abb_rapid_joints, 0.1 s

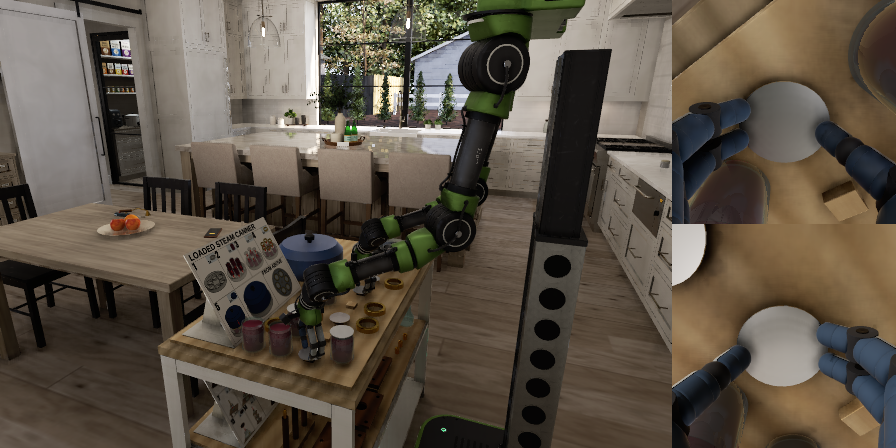R joints -31 5 68 -42 -65 -94, 471 -63 844, -1 0 -100, -77 63 0, 45, tips 0 -31 145, 12 30 146, -12 31 146. L joints 29 5 69 41 -64 96, 474 370 844, -1 1 -100, 78 -63 -1, 44, tips 0 30 145, 12 -31 147, -12 -32 147. Torso joints 828. Base. Camera 16 1293 1516, 36 -88 -29, -92 -38 0
T_ROB_R: MoveAbsJ [-31.0,5.5,68.3,-41.7,-65.2,-94.4], vmax, fine, tool0;
T_ROB_R: g_MoveTo 45.0;
T_ROB_R: Set_thumb [0.0,-31.5,144.7];
T_ROB_R: Set_index [11.5,30.2,146.5];
T_ROB_R: Set_middle [-11.5,31.0,146.2];
T_ROB_L: MoveAbsJ [29.3,4.9,69.2,41.0,-63.8,96.0], vmax, fine, tool0;
T_ROB_L: g_MoveTo 44.4;
T_ROB_L: Set_thumb [0.0,30.2,145.1];
T_ROB_L: Set_index [11.5,-30.9,146.8];
T_ROB_L: Set_middle [-11.5,-31.6,146.6];
Set_torso [827.7];
Set_base [0.0,0.0,0.0];

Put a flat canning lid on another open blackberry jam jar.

T_ROB_R: MoveAbsJ [-30.9,3.9,75.4,-40.2,-69.2,-98.4], vmax, fine, tool0;
T_ROB_R: g_MoveTo 30.1;
T_ROB_R: Set_thumb [0.0,-21.5,142.4];
T_ROB_R: Set_index [11.5,22.4,144.7];
T_ROB_R: Set_middle [-11.5,23.4,144.6];
T_ROB_L: MoveAbsJ [29.3,3.5,75.5,39.6,-67.5,99.5], vmax, fine, tool0;
T_ROB_L: g_MoveTo 29.8;
T_ROB_L: Set_thumb [0.0,19.2,142.8];
T_ROB_L: Set_index [11.5,-21.1,144.7];
T_ROB_L: Set_middle [-11.5,-22.2,145.0];
Set_base [0.1,-0.1,0.0];
